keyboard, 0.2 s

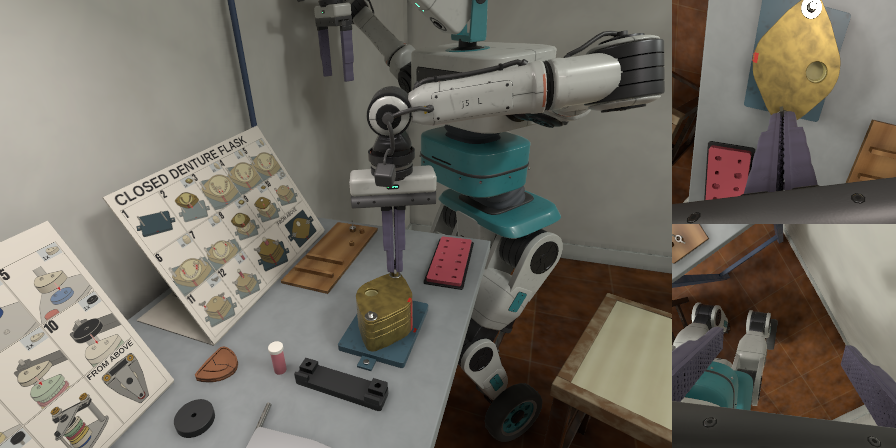R -11 161 1182, 0 100 0, -41 0 91, 128. L 64 398 603, 0 100 0, -100 0 7, 3. Base. Camera 497, -4 46 89, 100 9 0

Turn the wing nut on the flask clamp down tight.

L> e11 x2
